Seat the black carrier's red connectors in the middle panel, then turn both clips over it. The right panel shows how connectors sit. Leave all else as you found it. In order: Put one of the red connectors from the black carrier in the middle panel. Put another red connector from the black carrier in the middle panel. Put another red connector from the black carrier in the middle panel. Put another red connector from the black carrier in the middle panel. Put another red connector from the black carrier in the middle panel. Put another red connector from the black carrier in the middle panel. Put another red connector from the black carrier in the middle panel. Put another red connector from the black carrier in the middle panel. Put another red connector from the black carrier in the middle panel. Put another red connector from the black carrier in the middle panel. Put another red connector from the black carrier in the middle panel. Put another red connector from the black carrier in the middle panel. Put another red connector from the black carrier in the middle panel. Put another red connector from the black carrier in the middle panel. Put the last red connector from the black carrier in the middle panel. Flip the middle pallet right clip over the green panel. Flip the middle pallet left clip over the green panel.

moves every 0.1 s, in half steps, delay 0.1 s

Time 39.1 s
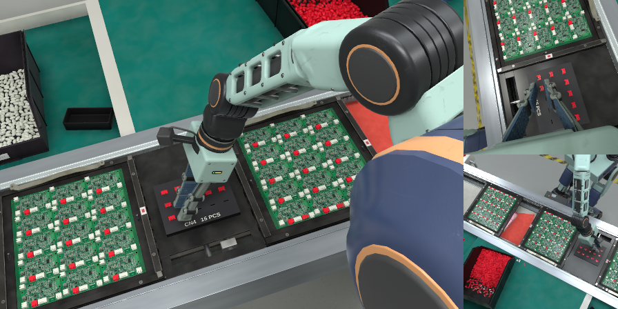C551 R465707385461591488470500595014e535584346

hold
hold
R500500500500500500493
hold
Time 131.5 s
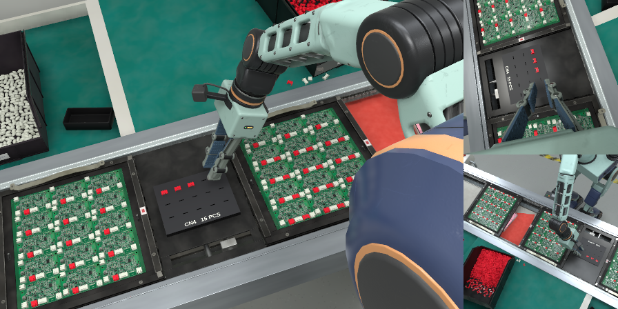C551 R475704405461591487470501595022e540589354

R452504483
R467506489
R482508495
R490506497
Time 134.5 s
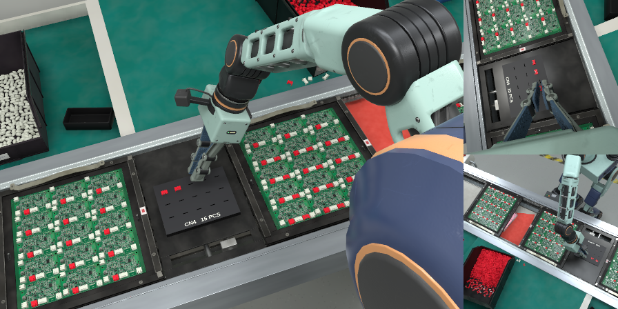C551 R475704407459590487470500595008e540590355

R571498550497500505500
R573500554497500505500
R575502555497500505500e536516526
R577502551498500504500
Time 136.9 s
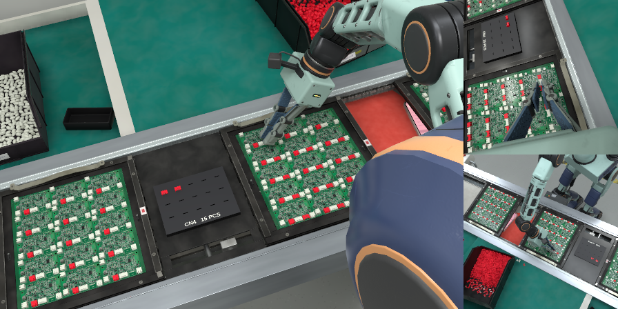C551 R509710431452586485470500595008e558601370

R497502505
R497504505
R499502502
R501502498
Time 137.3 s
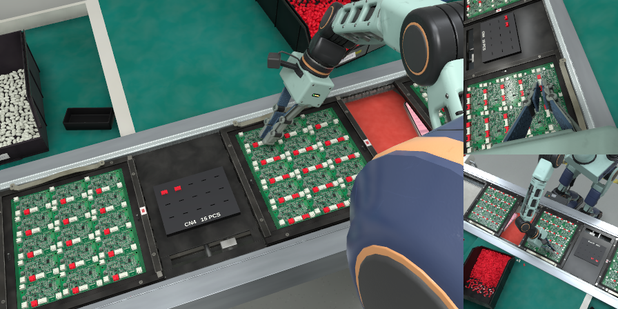C551 R509710431452586484470501595008e558602370

R502502496
R503502495
R504502497
R505502503
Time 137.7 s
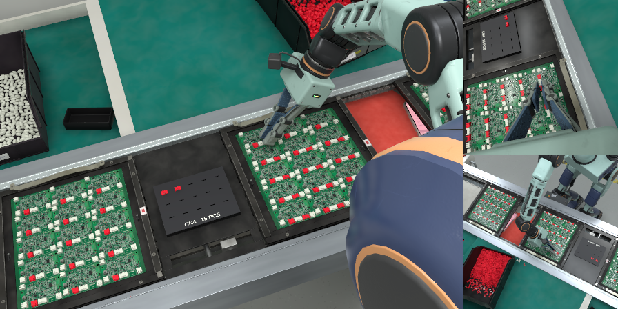C551 R509710431452586485470500595008e559601370

R504504502501500498500
hold
R499500502501500498500
hold
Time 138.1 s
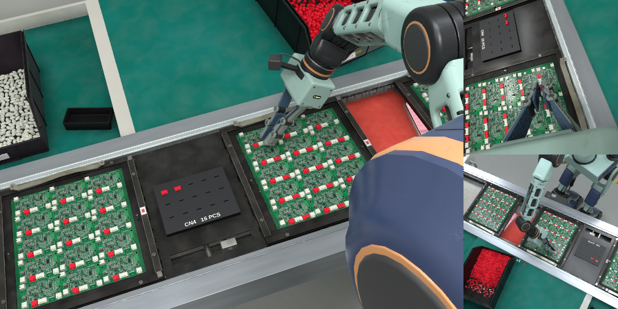C551 R509710431452587485470500595008e558601370

R502500501
hold
hold
R498500499501500494500
R496502498504500489500
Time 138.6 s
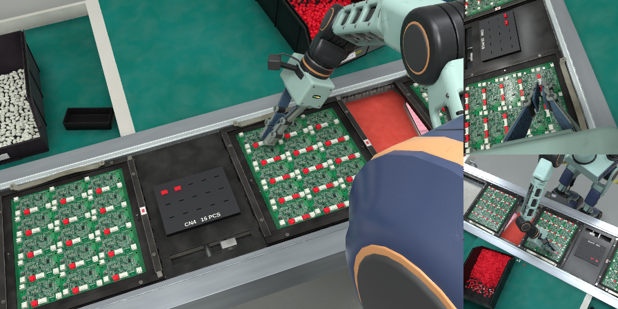C551 R509710431454587485470500595008e557601370

R496502500504500489500
R496502498502500492500
R498502499502500496500
R498502499501500498500
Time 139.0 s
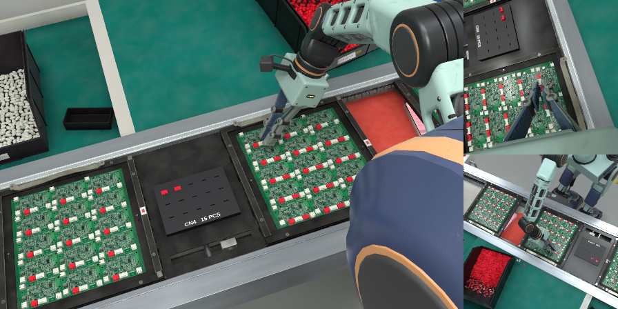C551 R509710431459590487470500595008e554599368

hold
hold
R500500500
R500498500500500500510
hold
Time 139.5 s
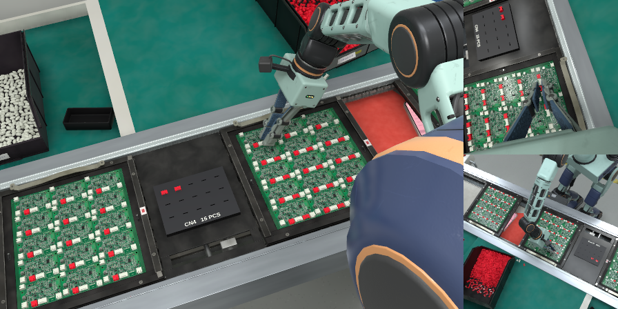C551 R509710431460591487470500595008e554599368

hold
hold
hold
R500498500
R500496500
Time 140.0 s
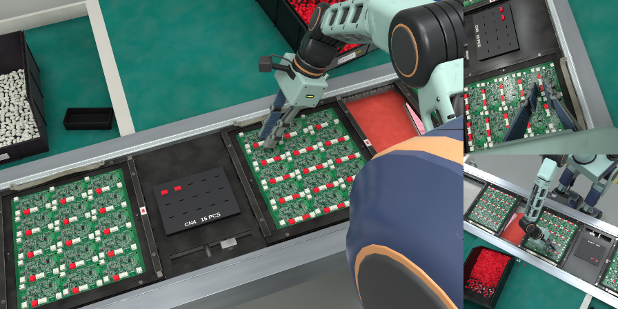C551 R509710431460591487470500595018e554599368

hold
hold
hold
R491486495500500500504
R477474488
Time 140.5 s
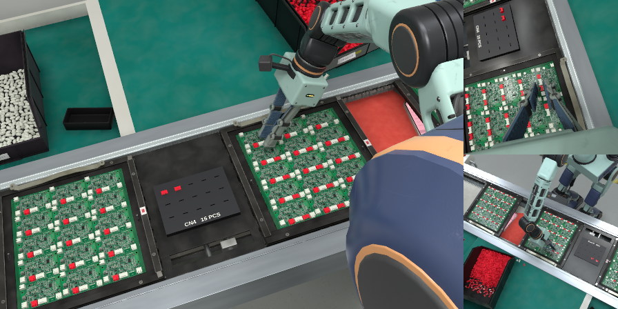C551 R508710431460591487470500595018e554598367

R458470473
R441478461
R427488451
R418496446
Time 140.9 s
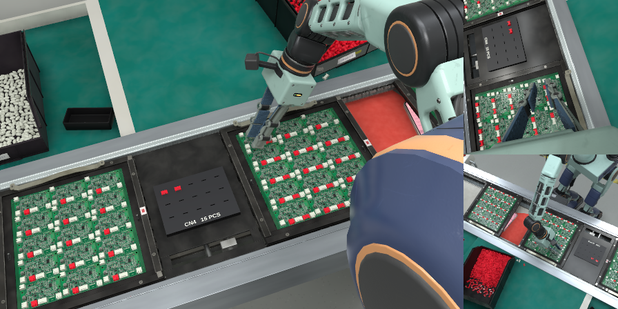C551 R498704424460591488470500595022e549593362

R414500444
R413500443
R414500444
R415500442
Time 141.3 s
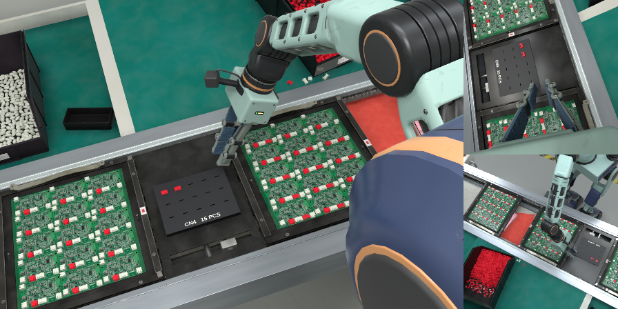C551 R479704412460591487470500595022e540591356

R425500450501500498500
R438502459
R456504472
R469508481
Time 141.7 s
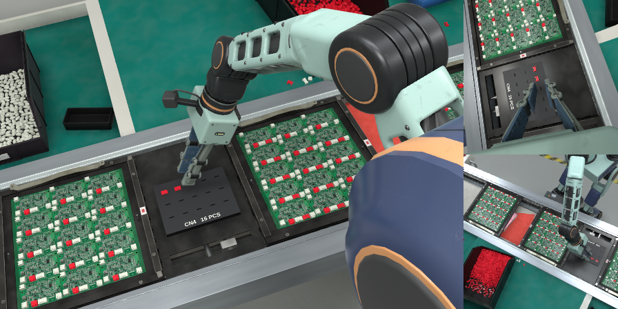C551 R464704403461591488470500595022e533591351

R482508488
R492508493
R498504499
hold
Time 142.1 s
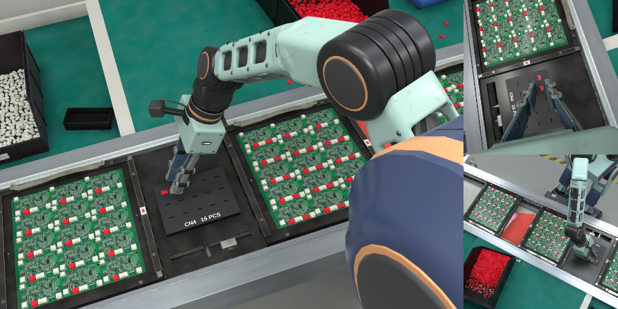C551 R461706400461591488470500595022e531592351

hold
hold
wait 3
R498506499500500500492
R499514497
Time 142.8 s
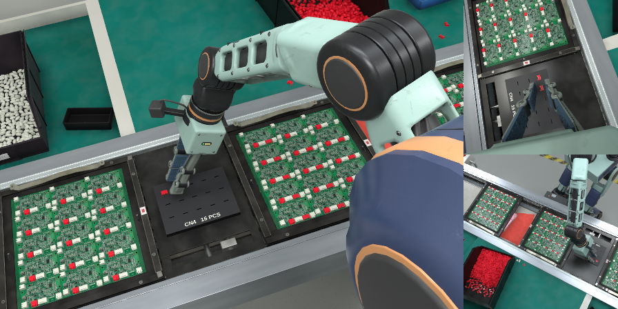C551 R461706401460591488470500595020e531592351

R499514497
R500508500
hold
hold
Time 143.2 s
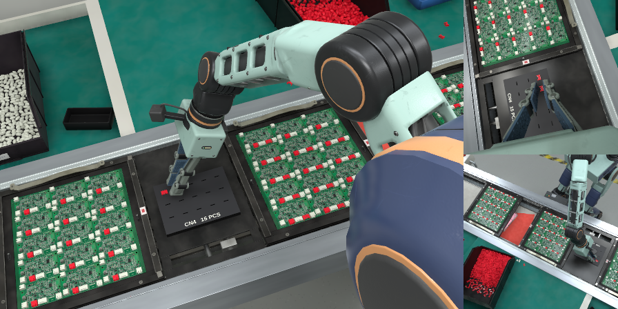C551 R460708400460591488470500595014e531593352

R500500500500500500492
hold
hold
hold
